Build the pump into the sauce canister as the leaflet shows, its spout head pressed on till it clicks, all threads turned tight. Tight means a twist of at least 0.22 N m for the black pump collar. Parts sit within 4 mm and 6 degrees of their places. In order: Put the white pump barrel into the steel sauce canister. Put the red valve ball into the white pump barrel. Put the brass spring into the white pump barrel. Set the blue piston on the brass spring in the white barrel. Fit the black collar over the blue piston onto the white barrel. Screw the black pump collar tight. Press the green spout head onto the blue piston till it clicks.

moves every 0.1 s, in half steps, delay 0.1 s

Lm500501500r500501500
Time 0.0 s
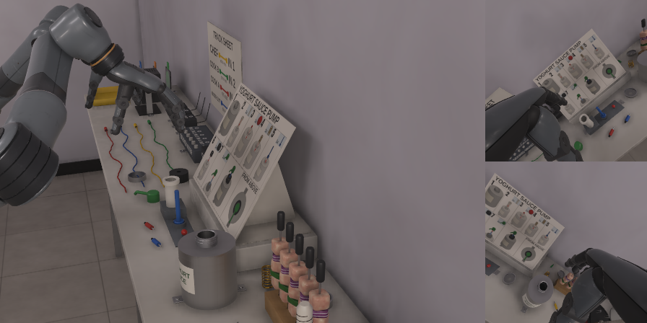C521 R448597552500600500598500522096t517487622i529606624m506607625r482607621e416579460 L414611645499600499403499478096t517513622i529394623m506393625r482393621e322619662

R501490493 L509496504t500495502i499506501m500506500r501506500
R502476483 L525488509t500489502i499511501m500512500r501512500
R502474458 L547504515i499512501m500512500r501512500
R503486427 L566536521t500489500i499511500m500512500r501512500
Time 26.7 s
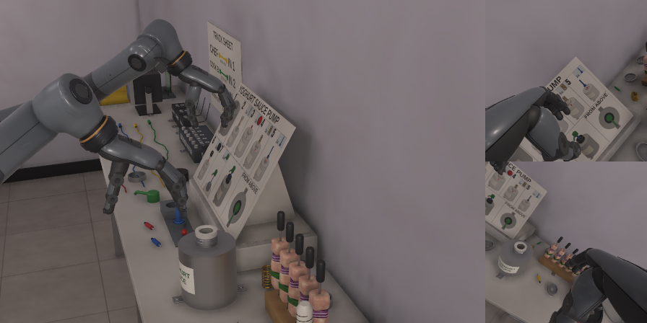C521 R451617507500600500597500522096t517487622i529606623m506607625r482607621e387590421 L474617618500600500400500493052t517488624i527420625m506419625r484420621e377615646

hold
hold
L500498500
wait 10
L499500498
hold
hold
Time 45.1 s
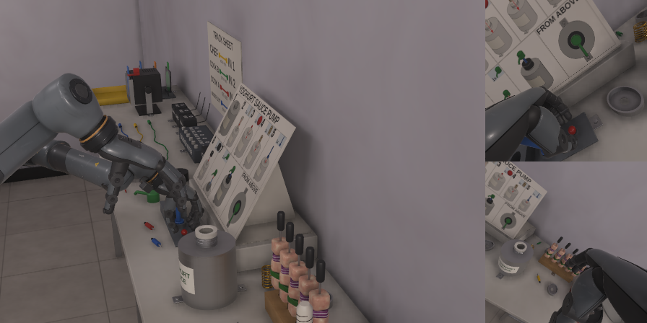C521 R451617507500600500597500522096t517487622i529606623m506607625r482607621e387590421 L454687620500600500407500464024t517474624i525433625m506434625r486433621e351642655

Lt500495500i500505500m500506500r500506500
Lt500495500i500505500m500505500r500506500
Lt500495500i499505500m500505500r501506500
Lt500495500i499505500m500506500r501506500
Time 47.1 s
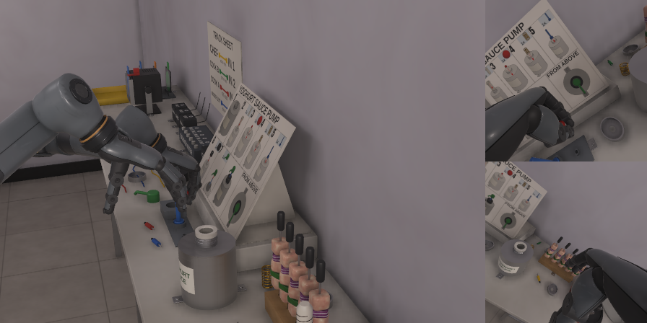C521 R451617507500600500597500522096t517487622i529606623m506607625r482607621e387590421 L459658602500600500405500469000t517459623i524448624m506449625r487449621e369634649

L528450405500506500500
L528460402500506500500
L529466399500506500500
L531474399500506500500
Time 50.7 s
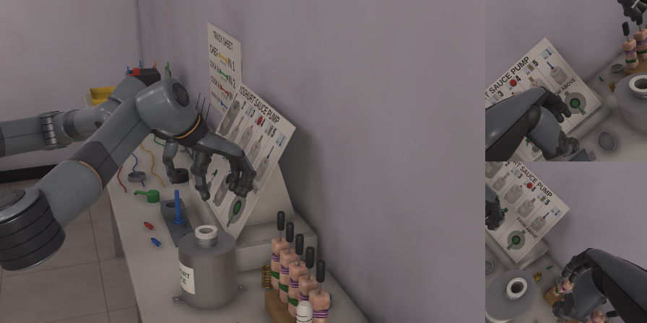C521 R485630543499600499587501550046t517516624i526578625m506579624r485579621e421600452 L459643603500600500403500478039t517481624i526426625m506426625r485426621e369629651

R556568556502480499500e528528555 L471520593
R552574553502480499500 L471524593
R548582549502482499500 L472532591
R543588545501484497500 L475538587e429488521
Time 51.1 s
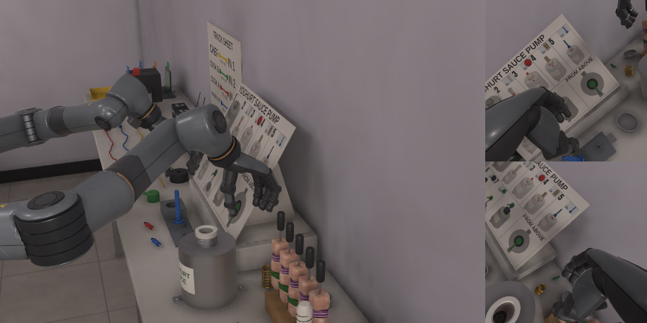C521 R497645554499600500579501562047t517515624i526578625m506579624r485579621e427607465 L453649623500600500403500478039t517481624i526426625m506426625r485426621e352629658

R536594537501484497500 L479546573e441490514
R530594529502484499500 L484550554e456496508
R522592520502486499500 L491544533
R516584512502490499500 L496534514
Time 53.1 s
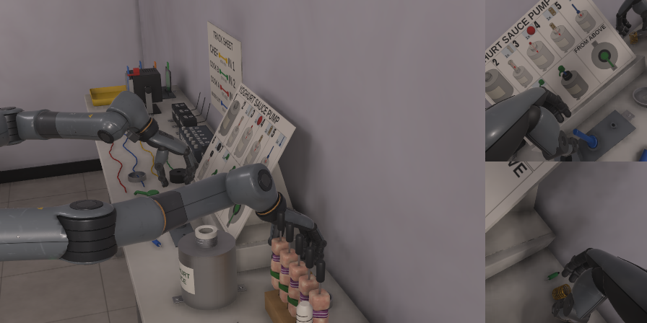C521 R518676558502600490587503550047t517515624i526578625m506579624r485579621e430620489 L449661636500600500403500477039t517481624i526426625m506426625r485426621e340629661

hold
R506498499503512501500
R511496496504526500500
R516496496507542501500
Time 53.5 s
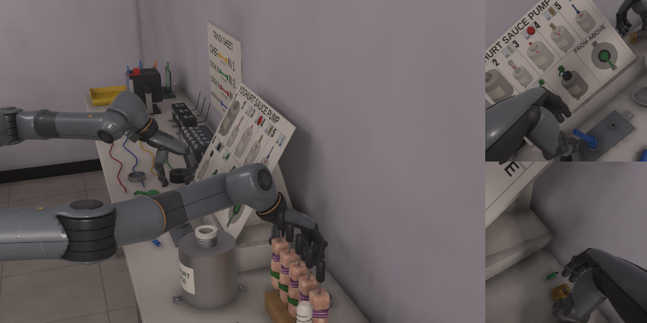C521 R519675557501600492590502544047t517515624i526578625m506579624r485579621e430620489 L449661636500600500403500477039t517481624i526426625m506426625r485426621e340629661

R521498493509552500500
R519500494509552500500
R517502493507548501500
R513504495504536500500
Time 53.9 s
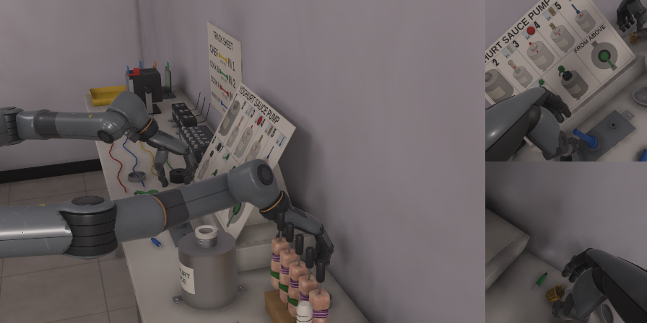C521 R523675556499600499600501504047t517515624i526578625m506579624r485579621e428622498 L449661636500600500403500477039t517481624i526426625m506426625r485426621e340629661

R510506497504522498500
R504504498501510497500
hold
R500500500500500500500
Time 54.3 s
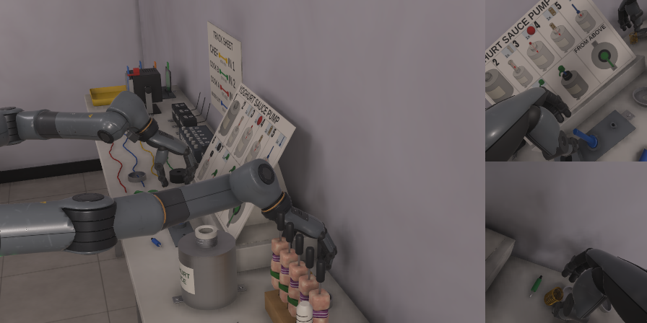C521 R525676556500600500600500494047t517515624i526578625m506579624r485579621e428622501 L449661636500600500403500477039t517481624i526426625m506426625r485426621e340629661

hold
hold
R499508498t500503500i500497500m500497500r500497500
R499518498t500505500i500495500m500495500r500495500
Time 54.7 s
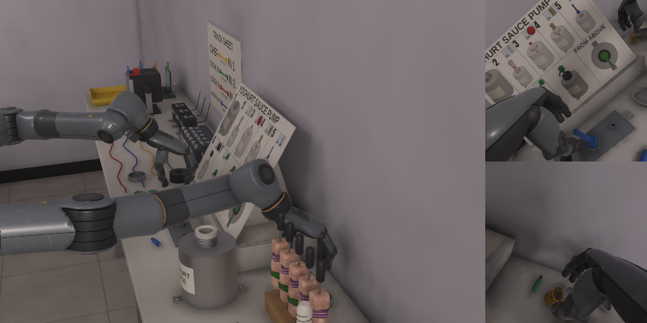C521 R525676556500600500600500494047t517515624i526578625m506579624r485579621e427623501 L449661637500600500403500478039t517481624i526426625m506426625r485426621e340629661

R499528498t500505500m500495500r500495500
R500532500t500504500i500495500m500495500r500495500
R500526500t500504500i500495500m500495500r500495500
R499518498t500504500i500495500m500495500r500494500
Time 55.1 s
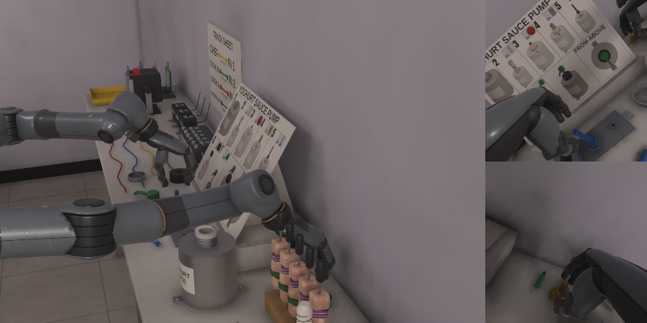C521 R525682556500600500600500494034t517521624i526571625m506571624r485572621e427626502 L449661636500600500403500477039t517481624i526426625m506426625r485426621e340629661

Rt500504500i500495500m500495500r500495500
R500502500t500504500i500495500m500495500r500494500
Rt500504500i500495500m500495500r500494500
Rt500505500i500495500m500495500r501494500
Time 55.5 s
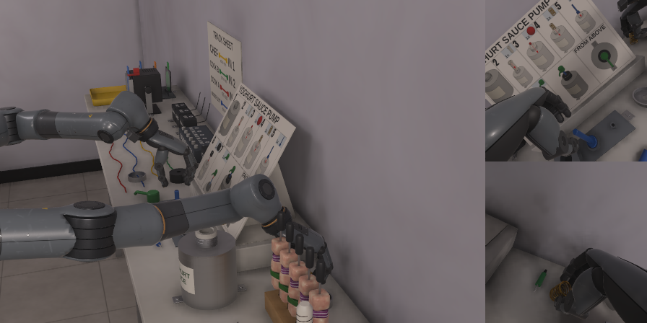C521 R525684555500600500600500494023t517525624i525565625m506565624r486565621e427627502 L449661636500600500403500478039t517481624i526426625m506426625r485426621e340629661

Rt500505500i500495500m500495500r501494500
Rt500499500i500500499m500495500r501494500
Rt500505499i500497499m500500499r500497500
Rt501511498i500495499m500499499
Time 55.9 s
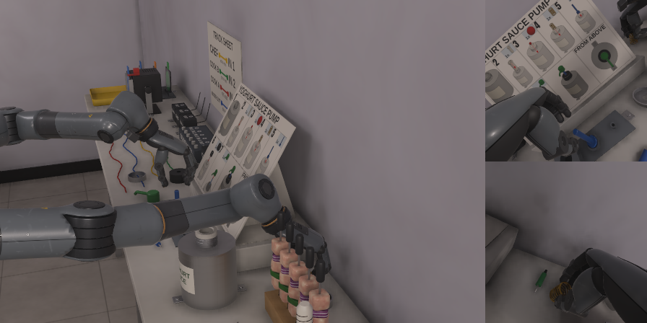C521 R525684555500600500600500494021t517525624i525564624m506562625r486558621e427627503 L449661636500600500403500478039t517481624i526426625m506426625r485426621e340629661

R500496500t501512497
R500476500i500494498
R497450499t501510498i499492498m500496499r500498500e509466484
R487424498t501510498m500495498
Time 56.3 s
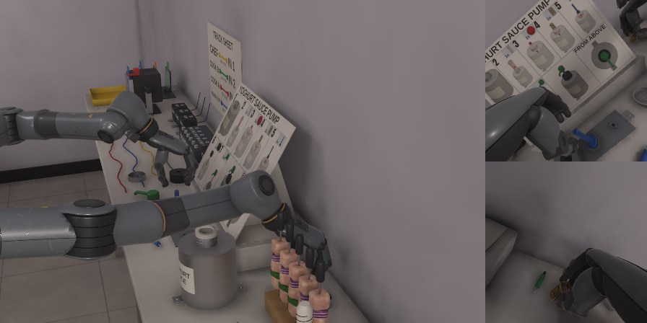C521 R525678556500600500600500494019t516528624i525564625m506563625r486558621e428623501 L449661637500600500403500478039t517481624i526426625m506426625r485426621e340629661

R474406498
R458404498t502512497
R444408499t502513496i499492497
R431416499t502515496i499491497
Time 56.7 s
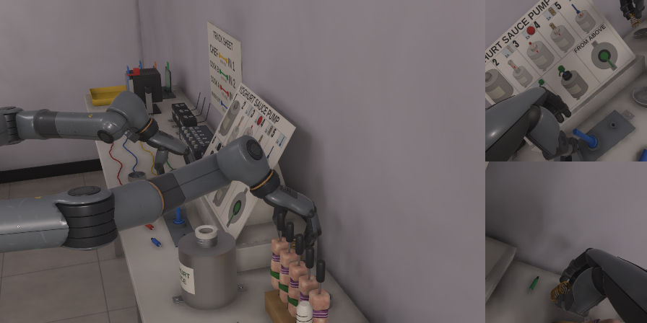C521 R516658555501600500600499494018t516528624i525563625m506563625r487556621e430613488 L449661636500600500403500478039t517481624i526426625m506426625r485426621e340629661

R422424499t502514496m500495498e499456444
R414436497
R408444498
R402454499
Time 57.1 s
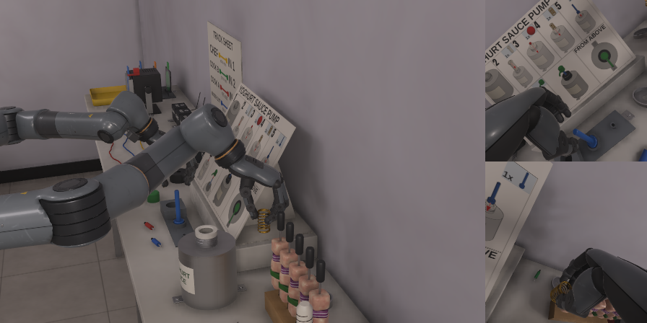C521 R498644555501600500600499494018t516528623i525563625m506563625r487556621e429605476 L449661636500600500403500478039t517481624i526426625m506426625r485426621e340628661

R399464499e492474465
R403480498
R415494499
R444514499
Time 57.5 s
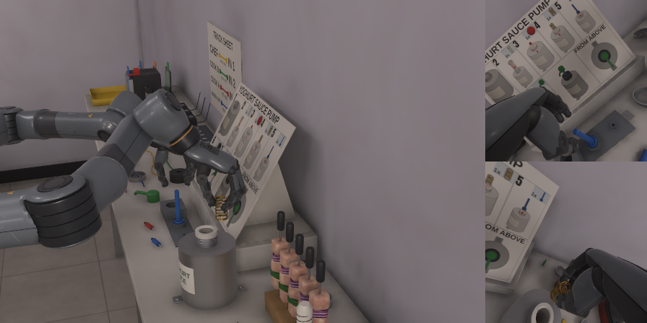C521 R477639555501600501600499494018t516528623i525563625m506563625r487556621e427602468 L449661636500600500403500478039t517481624i526426625m506426625r485426621e340628661

R475524500
R491518500
R498508501
hold
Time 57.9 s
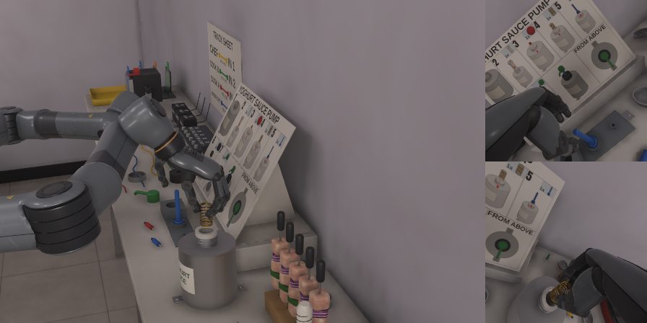C521 R474642555500600500600500494018t516528623i525563625m506563625r487556621e427603468 L449661636500600500403500478039t517481624i526426625m506426625r485426621e340628661

hold
R497504499502500499500 L497510499t500494500i500504500m500504500r500503500
R495510498505500497500t503514496 L496524497t500492500i499506500m500506500r500506500
R496514497504500495500 L496538497i499506500m500506500
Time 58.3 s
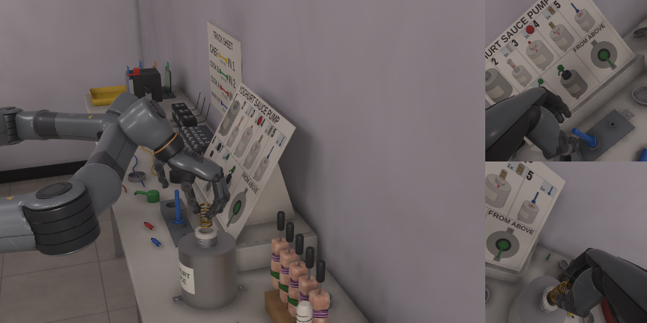C521 R473643555501600501600500494018t516528623i525563625m506563625r487556621e427604467 L449663636500600500403500478034t517478624i526428625m506428625r485427621e340629661

R499518498 L499548498t500494500i499507500m500506500r501506500
R498526501502500499500 L500548500t500495500i499507500m500506500r501506500
R498532501 L500542500t500495500i499507500m500506500r501506500
R500528500 L500528500t500495499i499507499m500506499r501506500
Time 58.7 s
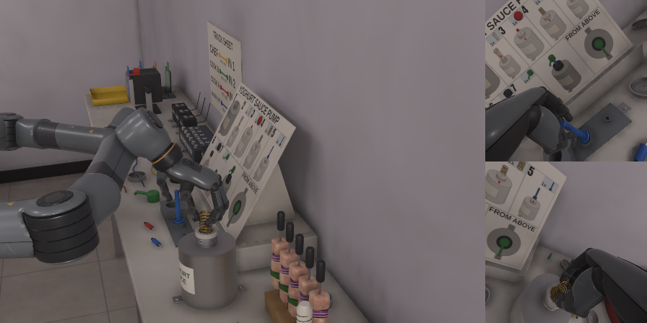C521 R473648555502600503600498494018t517528623i525563625m506563624r487556621e427606466 L449673636500600500403500477018t517471624i525437625m506435625r486435621e339632660

R500522500 L499518498t500494499i499507499m500506499r501506500
R500512500 Lt500495500i499506500m500506500r501506500
Li500505500r501506500
Lt500501500i500501500m500505500r501506499
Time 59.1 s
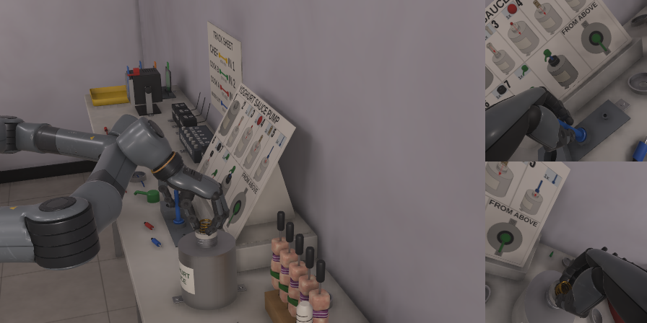C521 R473652555502600503600498493018t517528623i525563625m506563624r487556621e428608465 L449676636500600500403500477006t517465624i524444625m506442625r487443621e339634660

Lt500497499i500503499m500501499r501506499
Lt501491497i500505498m500501499
Lt501488497i500506498m500501499
Lt501490497
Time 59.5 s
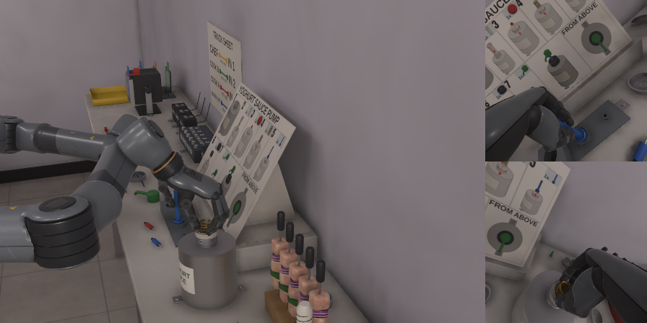C521 R473652555502600503600498494018t517528623i525563625m506563624r487556621e428608465 L449676636500600500403500477004t517464623i524446625m506443625r487449621e339634660

Lm500503498r500501500
Rt502510498i499493498m500496499 L500496500t502490497i499506498m500505498
Rt501503499i500498499m500499499 L500478500t502488496i499508497
Rt500499500i500501500m500501500r500501500 L500452500t502487496m500506498
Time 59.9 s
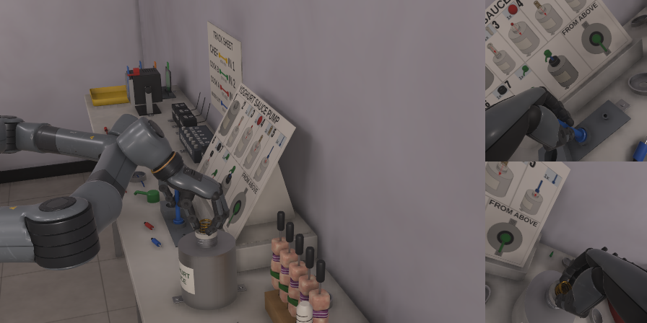C521 R473652555502600503600498494019t517528624i525563625m506563625r487556621e428608465 L449675636500600500403500477002t516463623i524446625m506443625r487450621e339634660

Rt500499500i500501500r500502500 L502426492
R499496498t500499500i500502500m500502500r500503500 L506408478t502486495i499508497m500507497
R499480498500496500500t500498500i500502500m500503500r500503500e497484495 L512408459r500501500
R501460493500492500500t500495500i501506500m500507500r499507500 L517414443
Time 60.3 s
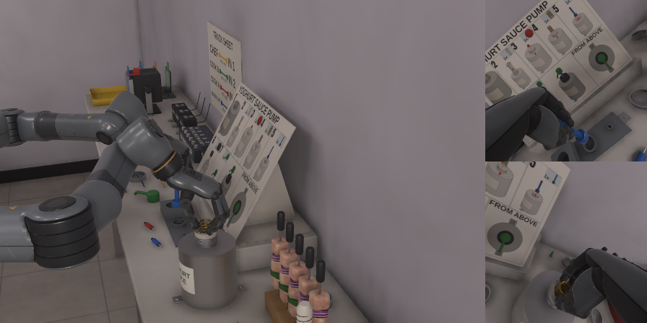C521 R473651555502600503600498494023t517526624i525566625m506565625r486558621e428608465 L450658633500600500403500477001t516462623i524447624m506443625r487450621e341630660

R497442474498484501500t500496500r499511500 L520426429t503486495
R496430455498478501500t500498500r499511500 L525436420m500508496
R494432435498472501500 L525446413t503484494i499509496
R492444422498468501500 L526450410
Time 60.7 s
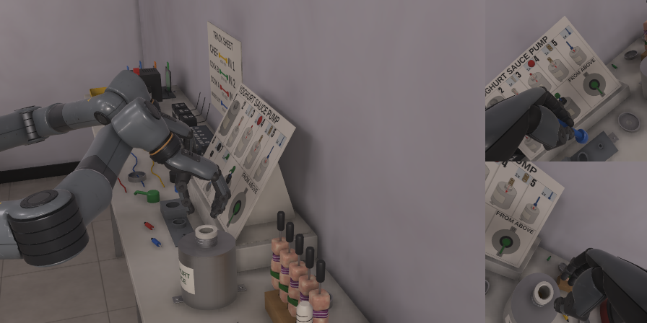C521 R472636547501600502599498511033t517522624i526571625m506571625r485571621e423602454 L455642615500600500403500478000t517462623i524447624m506443625r487451621e360627656

R491456414498468501500e446478411 L527456408
R492466411498468501500 L528464405i499508497m500508496
R493474408498468501500 L529468404e574480452
R493486408498468501500 L531472403
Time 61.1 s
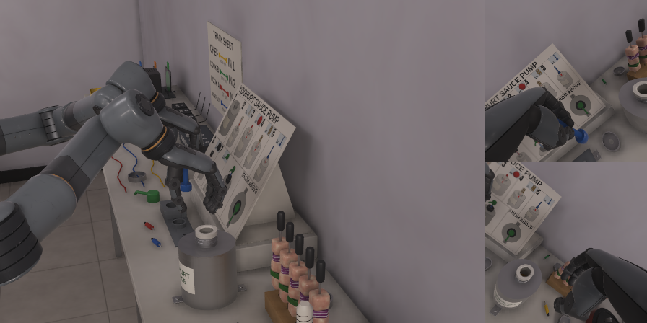C521 R470629530501600502595499532033t517522624i526571625m506571625r485572621e414599440 L460634597500600500403500478000t517462623i524448624m506443625r487451621e374626649

R492498415498474501500 L530478401
R493508429498480501500 L529484399
R495516453498486501500 L530490401
R496520477498490501500 L531498403
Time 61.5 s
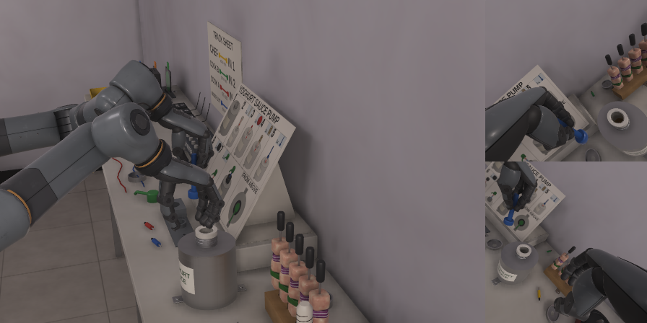C521 R468630512500600501587499549033t517522624i526571625m506571625r485572621e397597425 L468629572500600500403500478000t517462623i524448624m506443625r487451621e392620631

R500514491 L527510412
L523520426
L514528451
L505528479e502506495
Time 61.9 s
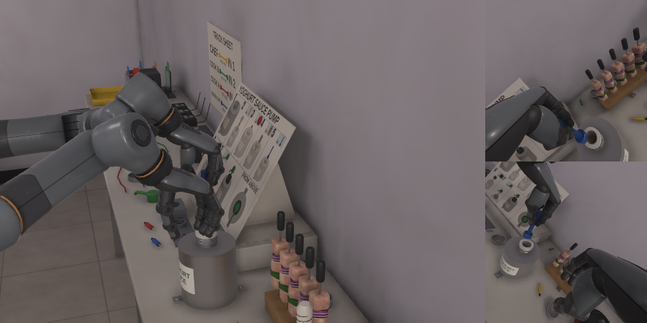C521 R468632510500600500586500551033t517522624i526571625m506571625r485572621e396597424 L473633556500600500403500478000t517462623i524448624m506443625r487451621e399620619

L500518496
hold
hold
hold
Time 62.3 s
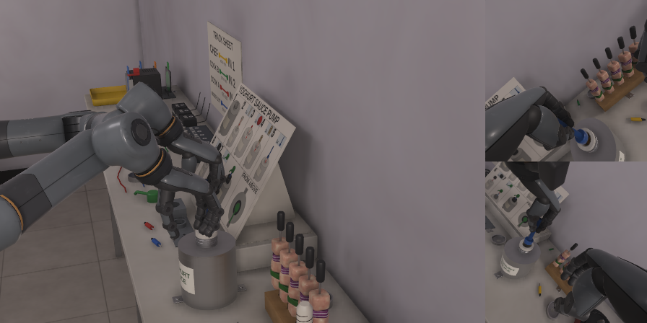C521 R468631511500600500586500551033t517522624i526571625m506571625r485572621e396597424 L473636555500600500403500478000t517462623i524448624m506443625r487451621e399620619

L497504499503500496500
L496510500505500493500
L496514500503500494500
L497518499
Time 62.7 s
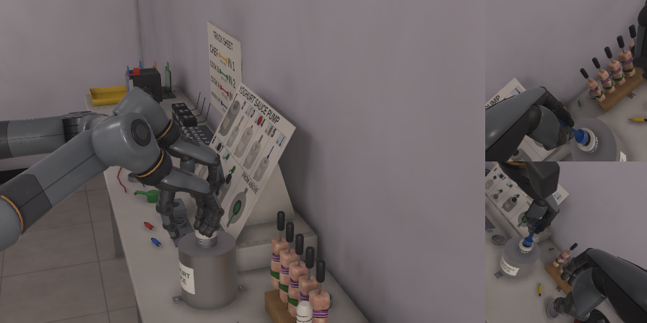C521 R468631511500600500586500551033t517522624i526571625m506571625r485572621e396597424 L472638555504600502403504478000t517462623i524448624m506443625r487451621e398621620

L500526500502500499500
L500536500m500509496
L500538500
L498536501
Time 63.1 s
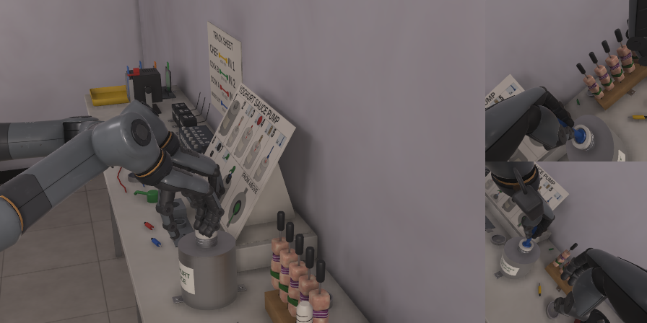C521 R468631511500600500586500551033t517522624i526571625m506571625r485572621e396597424 L472645555504600503403505478000t517462623i524448624m506443625r487451621e398625621

L498528501
L500522500
L500512500
hold
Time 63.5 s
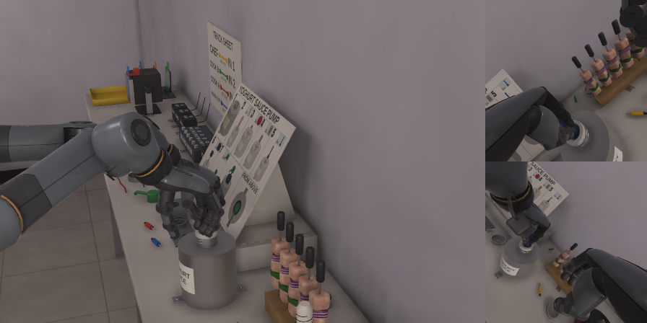C521 R468631511500600500586500551033t517522624i526571625m506571625r485572621e396597424 L472650555504600503403505478000t517462623i524448624m506443625r487451621e397628622

hold
hold
R504488486 Lt501492498i500504499m500505498
R508480468 Lt500499500i500501500m500501500
R512488448 Lt500501500i500499500m500499500r500499500
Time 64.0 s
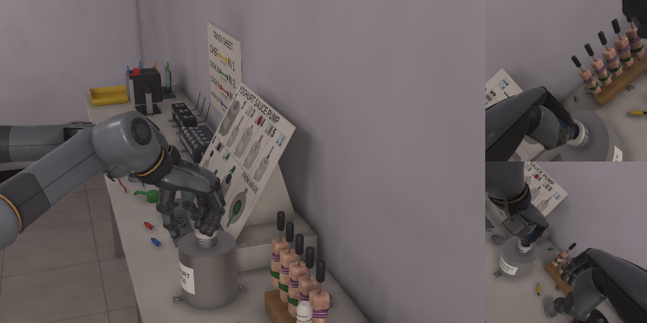C521 R469630509500600500586500551033t517522624i526571625m506571625r485572621e395597424 L472650555504600503403505478001t516463623i524447625m506443625r487451621e397628622

R514500435 L499494498t500501500i500498500m500498500r500498500
R512510448 L500476500t500502499i500497499m500498499r500497500
R508514468 L501450502t500502500i500497500m500498500r500496500
R502512487 L499424510499498498500t501509500i501487500m500492499r499487500
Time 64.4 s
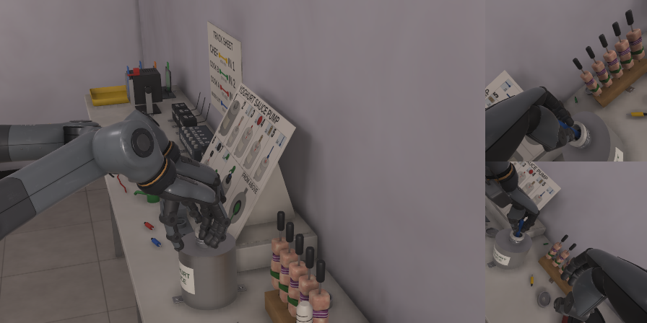C521 R471631496500600500586500551033t517522624i526571625m506571625r485572621e388596420 L472644555504600503403505478007t516466623i524445624m506440625r487448620e398625621

L493410524500494500500t501513500i502483500m500487499r498483500e504452503
L487426555500490500500t500517500i502481500m500484499r498480501
L484452587498486501500t500518500i502483500m500484500r498481501
L480474605498482501500t500519500i502483500m500483500r499484501
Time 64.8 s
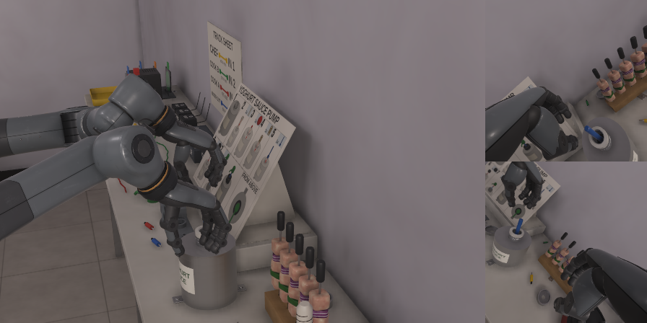C521 R471631496500600500586500551033t517522624i526571625m506571625r485572621e387595420 L470629566504600503404505471044t517483623i526423624m506423624r485426621e395619626

L480484609500482500500t500518500i502483500m500483500r498482500
L479494607501482502500t500511500m500489500r499486499e457500555
L479498607499480503500r499491499e454502553
L480500605498480501500e452502549
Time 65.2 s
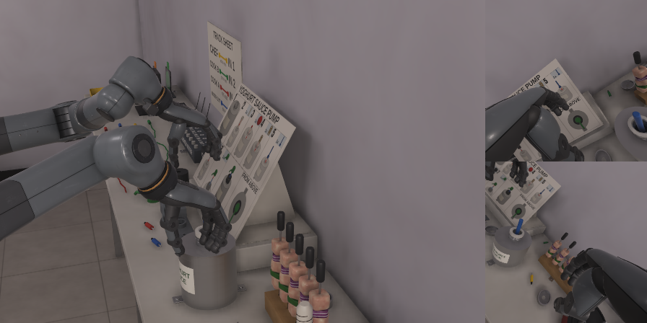C521 R471632496500600500586500551033t517522624i526571625m506571625r485572621e387596420 L466627588503600503409504459076t517500624i528407625m506407624r483408621e388619636

R500500500 L479504607500480500500
L480508609501478502500
L479510607501478502500
L480512605500478500500
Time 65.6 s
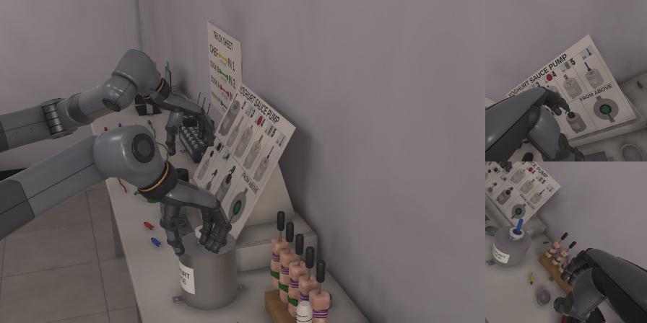C521 R471631496500600500586500551033t517522624i526571625m506571625r485572621e387595420 L461628614502600503418503443077t517500623i528406624m506406624r483406621e374621649

L480512605500478500500
L478516606499476503500e447494529
L478518606499476503500
L480520605500478500500
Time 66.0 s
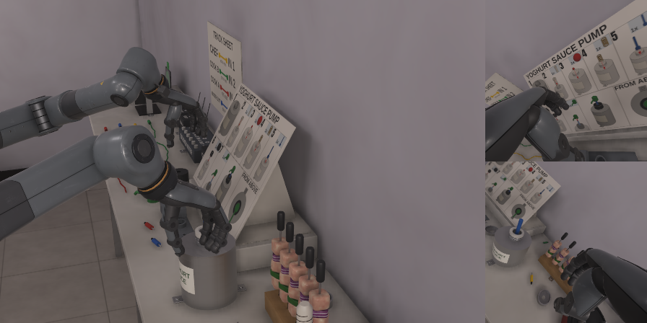C521 R471631496500600500586500551033t517522624i526571625m506571625r485572621e387596420 L457632638501600502429502430077t517500623i528406624m506406624r483406621e363620655

L482522604500478500500
L480526605500476500500
L480528605500476500500
L479532603500478500500
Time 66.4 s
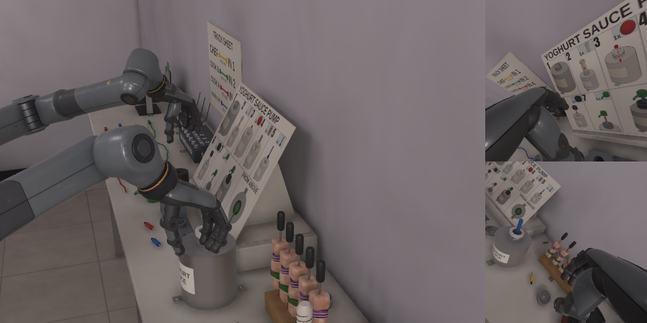C521 R471631496500600500586500551033t517522624i526571625m506571625r485572621e387596420 L453637658501600502440502420077t517500623i528406624m506406624r483406621e356621658

L480534600500478500500e473498508
L482536599500478500500e481496506
L482538599500478500500
L481544597500478500500
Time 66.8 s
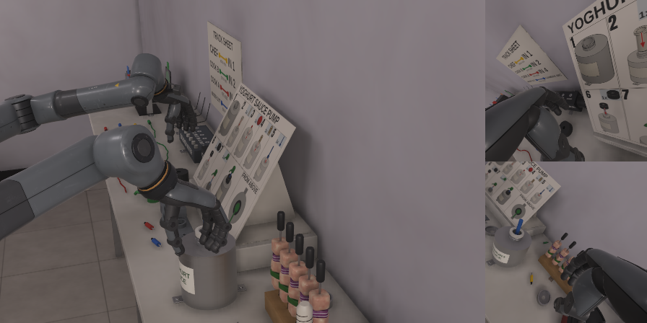C521 R471631496500600500586500551033t517522624i526571625m506571625r485572621e387595420 L449645683500600501457501410077t517500623i528406624m506406624r483406621e349621660

L481550595500478500500
L484556591500480500500
L484562587500482500500
L484570579500482500500
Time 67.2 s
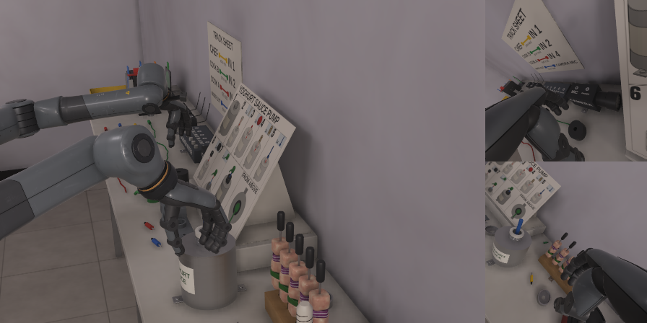C521 R471631496500600500586500551033t517522624i526571625m506571625r485572621e387595420 L445657703499600500471500404077t517500623i528406624m506406624r483406621e350625659

L487578571502482499500
L491582555502484499500
L495580537502488499500e514524492
L496564518500492500500
